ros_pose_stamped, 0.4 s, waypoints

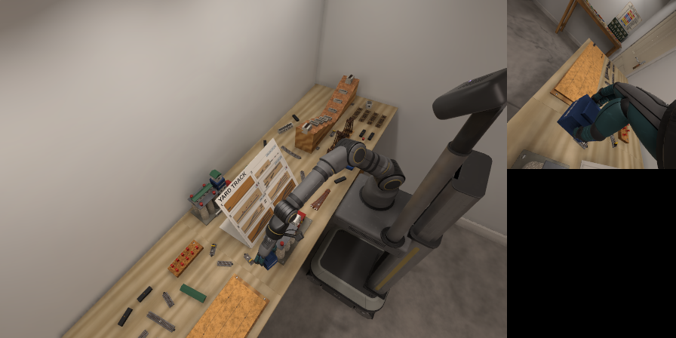R 290 538 157, 0 0 -100, 20 98 0, 45, tips 13 9 105, 18 67 105, 3 67 105. Base. Camera 54 818 1091, 44 -49 -76, -80 -59 -8
pose: {position: {x: 0.2903, y: 0.5382, z: 0.1566}, orientation: {x: 0.103, y: 0.995, z: 0.000, w: 0.001}}
gripper: {position: 0.0454}
thumb: {thumb_x: 0.0133, thumb_y: 0.0089, thumb_z: 0.1046}
index: {index_x: 0.0178, index_y: 0.0669, index_z: 0.1049}
middle: {middle_x: 0.0032, middle_y: 0.0669, middle_z: 0.1051}
base: {forward: 0.0000, left: 0.0000, turn_left: 0.000}

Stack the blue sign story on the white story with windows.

pose: {position: {x: 0.3063, y: 0.4325, z: 0.2204}, orientation: {x: 0.049, y: 0.999, z: -0.005, w: 0.002}}
gripper: {position: 0.0316}
thumb: {thumb_x: 0.0137, thumb_y: 0.0202, thumb_z: 0.1037}
index: {index_x: 0.0177, index_y: 0.0605, index_z: 0.1042}
middle: {middle_x: 0.0033, middle_y: 0.0615, middle_z: 0.1041}
base: {forward: 0.0000, left: 0.0001, turn_left: 0.000}
